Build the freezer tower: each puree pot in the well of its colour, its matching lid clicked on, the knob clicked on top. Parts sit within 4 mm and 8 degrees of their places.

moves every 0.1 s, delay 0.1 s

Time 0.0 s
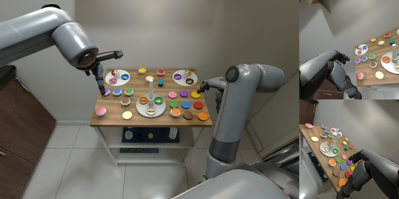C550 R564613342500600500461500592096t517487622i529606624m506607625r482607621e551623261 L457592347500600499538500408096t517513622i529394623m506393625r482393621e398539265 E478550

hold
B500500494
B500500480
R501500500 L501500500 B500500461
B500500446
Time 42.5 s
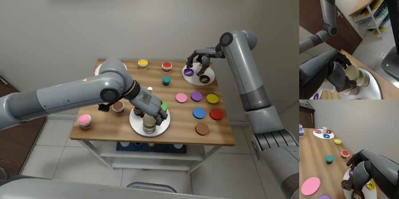C555 R558620376476596487451500587048t517515623i526579625m506579625r487540567e588597276 L503621310505599509407502535047t516485624i527420625m506421624r486458556e398578283 E505555

R530502536497513508500
R522501527498510505500
R513500517499507503500
R506499508
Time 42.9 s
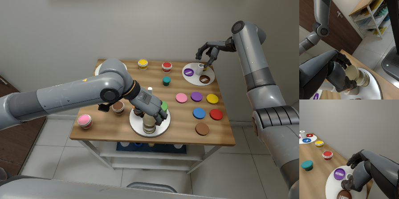C555 R570621391462592486467501594048t517514623i526579625m506580625r487540567e586585287 L503621310505599509407502535047t516485624i527420625m506421624r486458556e398578283 E505555

hold
hold
hold
R502510500 L499508501500500501500t504466491i498519497m500517496
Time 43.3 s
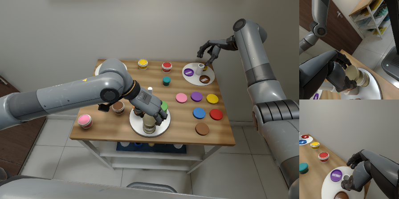C555 R571621393461591488470500595048t517514623i526579625m506580625r487540567e585583289 L503621310505599509407502535047t516485624i527420625m506421624r486458556e398578283 E505555

R503519500501500499500 L499517501t504465490i498520496
R502523500 L499519501
R501522500t500503500i500497500m500497500 L499517501
R500517500t500509500i499492500m500491500 L500516500
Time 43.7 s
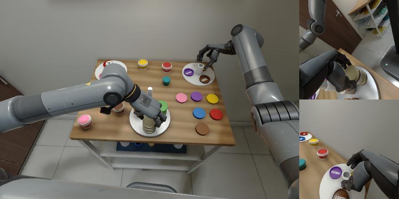C555 R572628393462592488470500595048t517514623i526579625m506580625r487540567e584584289 L503627310504600509407501536047t516485623i527420625m506421624r486458556e398579282 E505555

R500512500t500512500i499488500m500488500 L500515500t505463489i498521496m500518495
R500507500t500511500i499488500m500488500 L500514500t505461488i498522496m500519494
Rt500510500i499490500 L499516500t505460488
Rt500497500i500501500m500495500 L499516500t504459487i498521496
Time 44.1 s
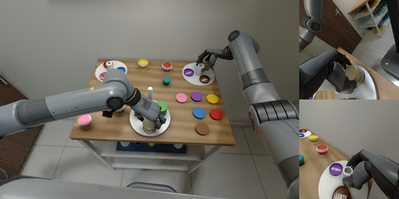C555 R572633394462592488470499595028t517524624i526569625m506569625r487540567e583584290 L503631311505599510407501536047t516485623i526421624m506422624r486458556e399581282 E505555

Rt501506498i500496498m500497498r500500499
Rt502522493i499488496m500491496r500500497
Rt504535487i499482494m500486493
Rt503528491i499486496m500489495r500500497
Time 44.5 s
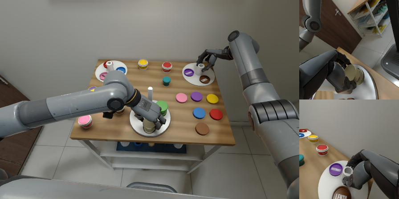C555 R572634394462592488470500595025t517524623i525568624m506566624r487540566e583584290 L504632311505599510407501536046t515485623i526422624m506423623r486458556e399582281 E505555

Ri499486496m500488495r500500497
R501502502r500500497
R501502503r500500497
Rr500500497
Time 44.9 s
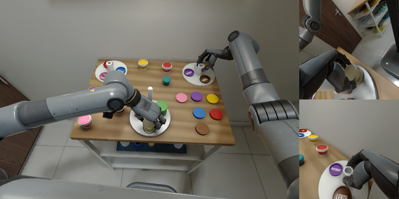C555 R572634394462592489470499595024t517526623i525567624m506566624r487540562e583584290 L504632311505599510407501535046t514486623i526422624m506423623r486458556e399582281 E505555

Rt503528490i499485496m500487495
Rt504530489i499484495m500486494r500501497
hold
Rt504528491i499485496m500487495r500501498 L499508501t503476496i499511499m500510498
Rt503526491r500501499 L500501501t500498500i500501500m500501500
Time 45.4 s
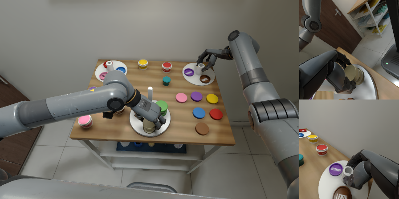C555 R573634394462592489470499595024t516526623i525567624m506566624r487541558e583583291 L503632311505599510407501535047t514486623i526422624m506423623r486458556e399582281 E505555

L500497500t500501500i500499500m500499500
Rt504529489i499484495m500486494r500501499 L500497500t500501500i500499500m500499500
R501495500 L500497500t500501500i500498500m500499500
R500481500 L500495500t500501500i500498500m500498500
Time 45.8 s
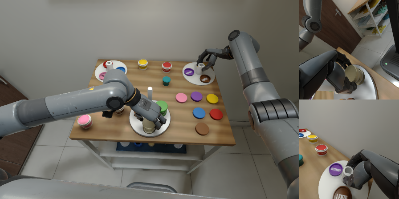C555 R573633394462592488470500595024t516526623i525567625m506566624r486542557e583583290 L503631310504599509406501535052t514489623i527420624m506421624r486458556e399581281 E505555

R500464499 L500488499t501508500i501492500m500492500r500501503
R500451496 L499476497t502507500m500491501r500501505
R501445492 L498464496t502504500i500495500m500495501r500500506e494482506
R502445486t504528490 L497454495i500500501r500501506
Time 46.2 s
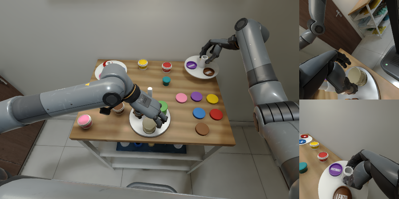C555 R573617393462592489470500596024t516526623i525567625m506566624r486543556e586584288 L503623309505599509407501535065t516495623i527413625m506413624r487459560e398579282 E505555

R502449478499501500500 L498450498499499500500t501498500i500502500m500502500r500501505
R502452472 L500449503499498500500m500501500r500501504
R502454468500501500500 L501452513499496501500
R501457464500502500500 L503460527499492501500t500499500
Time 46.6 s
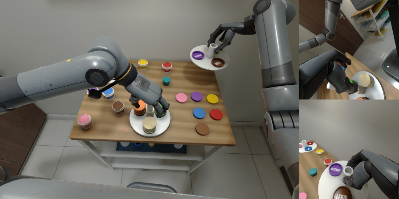C555 R573595383462592489472500596024t516526623i525567625m506566624r486543556e592585284 L502601310504599509406501533063t517494623i527414625m506414625r487460566e396570286 E505555

R499459462499503501500 L504473540499489500500
R497462460499503501500 L504488548499486500500
R494464458499505500500 L504500552499484500500
R490466457499507500500e512505485 L503510552499484500500
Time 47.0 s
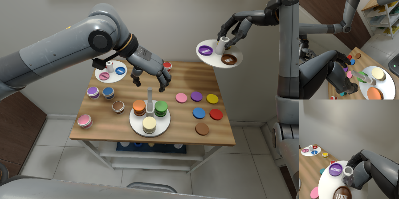C555 R573577366462592492477499597024t516526623i525567625m506566624r486543556e597589277 L504592328502600508401501515062t517493623i527414625m506414625r487459566e401565293 E505555

R483469457499508501500e521499481 L501516551499483500500
R473474459499510501500e524495481 L500521550499483500500
R463482464499512501500e521492484 L499523549499483500500
R454492471499513501500e511494492 L497525548500482499500
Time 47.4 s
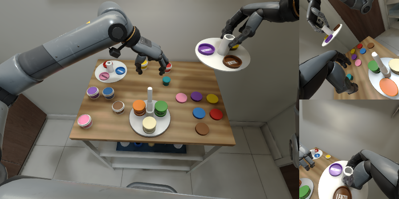C555 R564565348461592498492499600024t516526623i525567625m506566624r486543556e605589270 L504599350500600505400500490062t517493623i527414625m506414625r487459566e408567298 E505555

R449499477499512501500 L495527547500482499500
R447505482499511501500 L494529547500482500500
R447510484499509501500 L493528547500482500500
R448513485500507501500 L492528546500482499500
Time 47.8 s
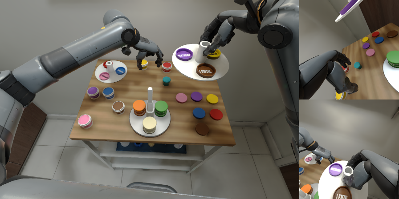C555 R542566338460592504511500599024t516526623i525567625m506566624r486543556e606589269 L503611371499600503407500464062t517493623i527414625m506414625r487459566e415571301 E505555

R449514484500506500500 L491528546500482499500
R450515482500504500500 L489527546500482499500
R452516481500503501500 L487524545500482499500
R455516480500502501500 L487522544500484500500
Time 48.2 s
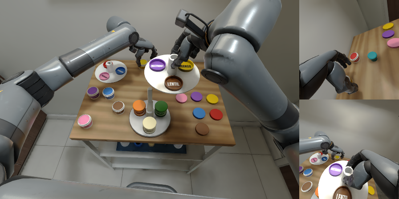C555 R520572331461592508519500598024t516526623i525567625m506566624r486543556e599589276 L498622391500600500420500440062t517493623i527414625m506414625r487459566e425574305 E505555

R463513481 L489518537500487500500
R475509486 L493511526501491500500
R486505491 L496506515501495500500
L498503506
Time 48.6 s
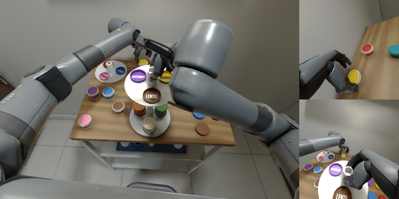C555 R506577324460591508520500598024t516526623i525567625m506566624r486543556e591590281 L494628405501600499431500428062t517493623i527414625m506414625r487459566e437573308 E505555

hold
R500499500
Rt505528491m500487495
R499501499500501499500
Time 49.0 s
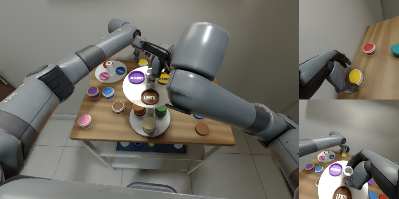C555 R505578324460591508520500598024t516526623i525567625m506566624r486543556e590590281 L494629406501600500431500427062t517493623i527414625m506414625r487459566e438573309 E505555

R499503497501503498500
R499505497501504498500
R499508498
R499516499500501499500
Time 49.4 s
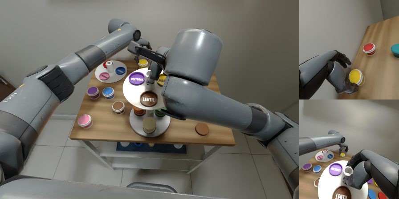C555 R504579323463592511524498597024t517526623i525567625m506566624r486543556e589590282 L494629406501600500431500427062t517493623i527414625m506414625r487459566e438573309 E505555

R500526499
R501532500
R501533500e514508483
R500528500e511505487
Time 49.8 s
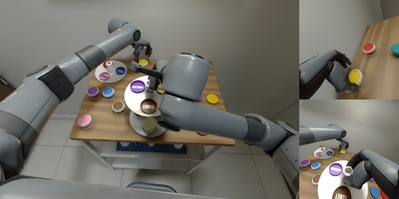C555 R504591323463592511524498597024t517526623i525567625m506566624r486543556e592593277 L494629406501600500431500427062t517493623i527414625m506414625r487459566e438573309 E505555

R500521500
R500515499
R500511499
R500507500
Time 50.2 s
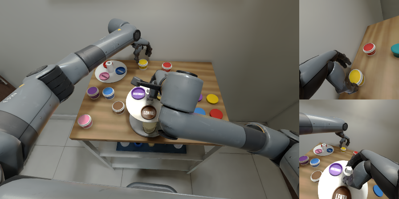C555 R504600322463592511524498597024t517526623i525567625m506566624r486543556e596595272 L494629406501600500431500427062t517493623i527414625m506414625r487459566e438573309 E505555

hold
hold
hold
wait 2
R500499499
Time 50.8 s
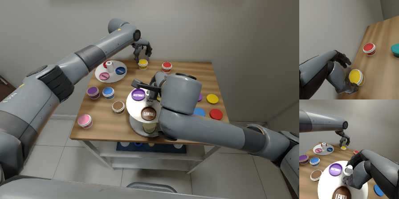C555 R504601323463592510524499597024t517526623i525567625m506565624r486543556e596596271 L494629406500600500431500427062t517493623i527414625m506414625r487459566e438573309 E505555

R500498499
hold
hold
hold
R500508499 L499508500
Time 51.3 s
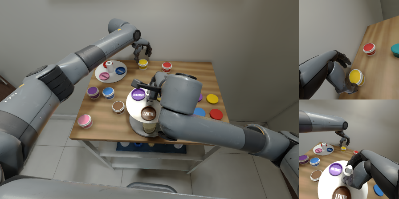C555 R504601322463592511524499597024t517526623i525567625m506565624r486543556e596596271 L494629406500600500431500427062t517493623i527414625m506414625r487459566e438573309 E505555

R500516499 L499516500501499501500
R500522500 L500521500
R500524500 L500520500
R500521500e506502492 L499517500
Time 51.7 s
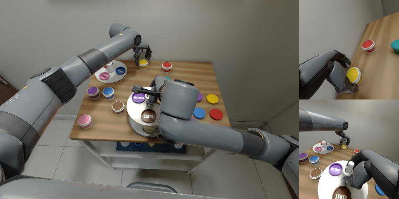C555 R504607322463592511524498597024t517526623i525567625m506565624r486543556e597597269 L493634406500600501432500427062t517493623i527414625m506414625r487459566e440575308 E505555

R500514499 L500511500t500496500i500503500m500503500
R500509500 L500506500t500490500i499509500m500508500
R500506500 Lt500487500i499512500m500512500
R500503500 Lt500488500i499512500m500512500
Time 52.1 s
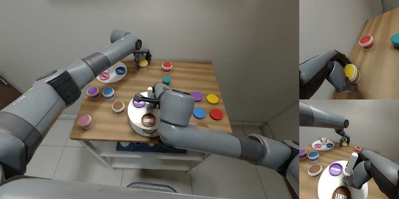C555 R504614322463592511524499597024t517526623i525567625m506565624r486543556e599598266 L493640406500600501432500427056t517490623i527417625m506417625r487459566e442576308 E505555

L500500500t500494500i500503500m500507500
Lt501492499i500504499m500501499r500500499
Lt502480496i499509498m500505497r500500497
Rt503522493i499488496m500490496 L500498500t503472493i499514497m500510496
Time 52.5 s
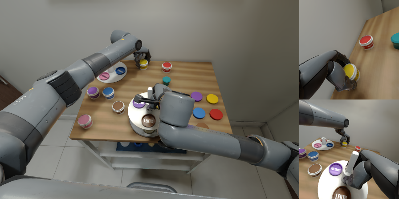C555 R504615322463592511524498597024t517526623i525567625m506565624r486543556e599598266 L493640406500600501432500427042t516483623i526423625m506425625r487459566e442576308 E505555

Rt501507498i500496499m500497499 L499485499500501500500i499515497r500500497e490493502
R500499500t500499500i500501500m500501500 L499471497500504500500t503472492i498519496m500514496r500500497
R500498500t500499500i500501500m500502500 L498468490500510500500
R500498499t500499500i500502500m500502500 L498473483500516500500r500500497
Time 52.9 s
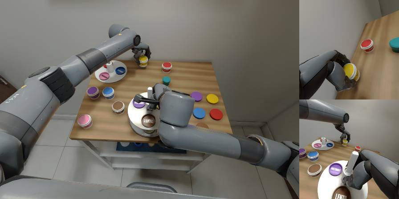C555 R504615322463592511524499597027t517524623i525568625m506566625r486543556e599598265 L493632405500600501429500430040t516481623i526423625m506426624r487459562e438574308 E505555

R501496499t500499500i500502500m500502500 L498479478500518500500r500500497
R503492499t500495500i501505500m500506500r500499502 L499483475500519500500
R507483500500499499500t500490500i501511500m500511500r500499505 L501487473499520500500r500499497
R511473504500497498500i501509500m500510500r500499505 L503488471499520500500
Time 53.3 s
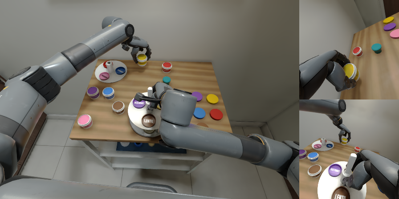C555 R505612322463592511524499597034t517521623i526572625m506571625r487542557e599598266 L493624395500600502412500452039t516481623i526424625m506426624r487459559e429572307 E505555

R517467515499493495500t500495500r500499505e511479514 L505489469499519500500
R522466525498488492500t500499500i500499500m500501500r500499505 L506490467499519500500
R527467528499485491500t500496500i500504500m500505500r500499505 L508492465499519500500t504472493r500499499
R533471526499484491500t500493500i501507500m500508500 L510493462499519500500
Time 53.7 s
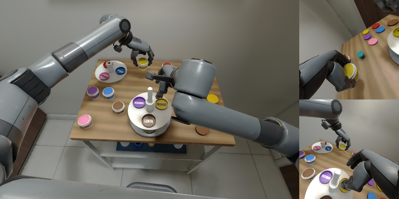C555 R513599330470595505511498599048t517514623i526579625m506579625r487541564e603590271 L495619381500600501402500479039t516481623i526424625m506426624r487458557e423572305 E505555

R539475521500485491500 L513493459499520500500
R544480517501485491500 L515494456499520500500e491499496
R548487513501486491500 L516495453499519500500
R550493510501487491500 L519495451499519500500
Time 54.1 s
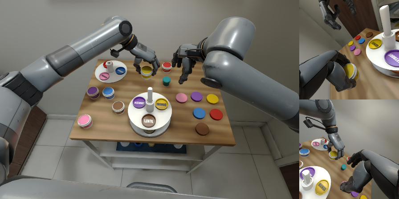C555 R532589339483599500487498599062t517507623i527586625m506586625r487540566e613578270 L501616363500600501400500508040t516481623i526424625m506426624r486457556e418573302 E505555

R551500506502488492500 L521496450499519500500
R551507504502490493500 L523496450499518500500
R549516503501491494500 L524496452499516500500
R546523503501492495500 L522497457499514500500
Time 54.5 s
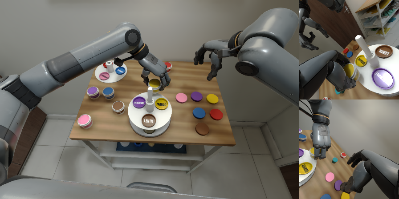C555 R554590342495600500470498595063t517507623i527586625m506587625r487540566e623571257 L510614342500600501406500534040t516481623i526424625m506426624r486457556e417574301 E505555

R542530504502494496500e511494470 L517498469499510500500
R536536505501495497500 L511498481500506500500
R530543506501496497500 L505499491500503500500
R524546508501498498500
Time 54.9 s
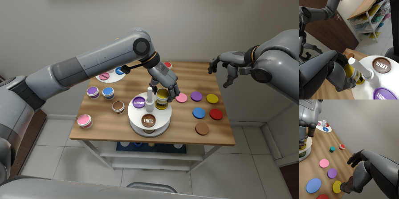C555 R572604344500600501461499592063t517507623i527586625m506587625r487540566e628569245 L516613330500600501411500546040t516481623i526424625m506426624r486457556e419576302 E505555

R517546509500499499500 L500500500499500499500
R511543509500499499500
R506533507
R503521504
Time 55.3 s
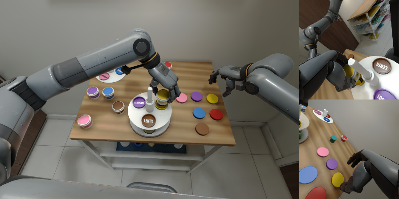C555 R579624347501600501459499591063t517507623i527586625m506587625r487540566e626575242 L517614330501600500412501547040t516481623i526424625m506426624r486457556e420576301 E505555

R502509502
R500502500
hold
Lt505471492m500512497
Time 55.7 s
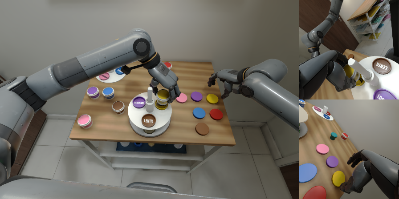C555 R579627348501600502459499591063t517507623i527586625m506587625r487540566e625578243 L517614330501600500412501547040t516481623i526424625m506426624r486457556e420576301 E505555

R500502500 L499500500
R501514500 L499505500500500501500
R502527500 L498510500499500502500
R502532500 L499513500
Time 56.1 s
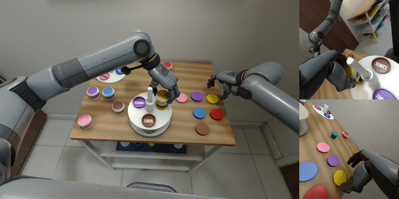C555 R579632348501600502459499591063t517507623i527586625m506587625r487540566e625579243 L516615330500600499412500547040t517481623i526424625m506426624r486457556e420576301 E505555

R501529501 L500513501
R501520500 L499511501
R500512499t500504500i500497500m500497500 L499508501t502478495i499514498m500509498
R500506499t500510500i499492500m500492500 Lt501492499i500505499m500503499
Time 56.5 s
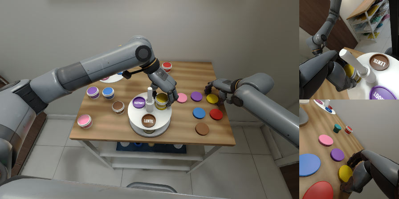C555 R580643348501600502459499591063t517507623i527586625m506587625r487540566e622584242 L516620330499600499412500547040t517481623i526424625m506426624r486457556e420578300 E505555

R500502500t500512500i499488500m500488500 Lt500501500i500499500m500499500
Rt501506500i500499500m500499500 L500499500t500501500i500499500m500499500
Rt501515499i500496500m500496499r500500498 Lt500501500i500498500m500498500
Rt502526496i499491499m500493498r500500497 L500500501t500502500i500498500m500498500
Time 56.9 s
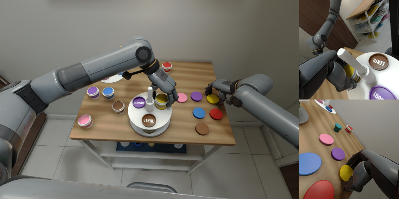C555 R580643348502600502459499591052t516511623i527580625m506579625r487540566e622584243 L516621330499600499412500547044t517484623i526422625m506425624r486457556e420578301 E505555

Rt503532494i499486498m500488497 Lt500506500i501495500m500494500r500501502
Ri499485498m500488497r500500497 Lt500511500i501491500m500490500r500501505
Rt503531493i499482497m500485496r500500497 Lt500508500i501493500m500492500r500502507
Lt500504500i500497500m500495500r500502506
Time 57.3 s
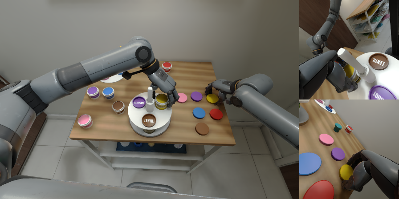C555 R580643348502600502459499591048t516515623i527580625m506579624r487540563e622584243 L516621330499600499412500547058t517491623i527415625m506417624r487459559e420578301 E505555

Rr500500497 Lr500501505
Lr500500504
R500500500 L500497500
R500489500r500501498 L500484501
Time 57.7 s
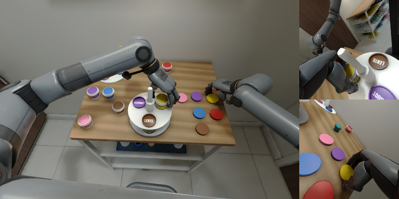C555 R580643348502600502459499591047t516515624i526579625m506578624r487540560e622584243 L516621330499600499412500547062t517493623i527414625m506414624r487460566e420578301 E505555

R498475500 L499471502500499500500
R489463498 L495468504500492500500
R479460495500499500500r500501498 L489472508501485500500e483486497
R470463493500498500500 L481481511502482499500
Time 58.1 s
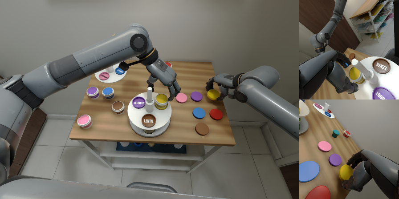C555 R576631348501600502459499591047t516515624i526579625m506578624r487541558e623581243 L514609332499600499408500539062t517493623i527414625m506414624r487460567e418575301 E505555

R463469493500497500500 L475492512502482499500
R458475493499496500500 L469501512501482499500
R456479493499494500500 L464507512502481500500
R455482492500492500500 L459512510502481500500
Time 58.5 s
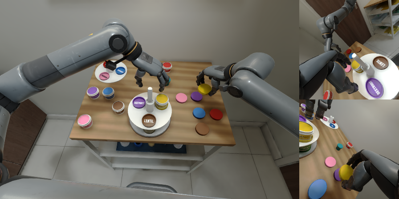C555 R560619344501600502454499589047t516515624i526579625m506578624r487542556e623580247 L503606337500600502401500512062t517493623i527414625m506414624r487460567e407572295 E505555

R455484491500490500500 L455516508502482500500
R454486489500488501500 L454519506502482500500
R454487488500486501500 L455521504502482500500
R455488486500485500500 L460522500502482500500
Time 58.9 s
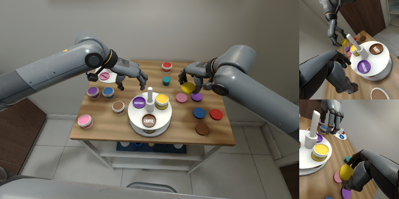C555 R540612340501600502440499580047t516515624i526579625m506578624r487542556e619582256 L483614341499600505401500484062t517493623i527414625m506414624r487460567e393570281 E505555

R457488483500484500500 L467522497502481501500
R459488482500485501500 L475519495502481501500
R463489482499486501500 L482516492502482501500
R473492486500490500500t505532492r500501500 L490514491502482501500
